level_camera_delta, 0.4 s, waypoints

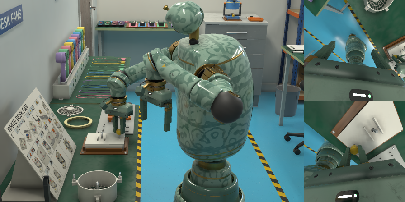R -129 740 1712, 1 100 1, -88 0 48, 23. L 17 566 1383, 0 100 1, -64 -1 77, 110. Base. Camera 807, 0 33 94, 100 -1 0

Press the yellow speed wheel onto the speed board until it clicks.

R500514500499501501477 L500501500500501500500 B500500500
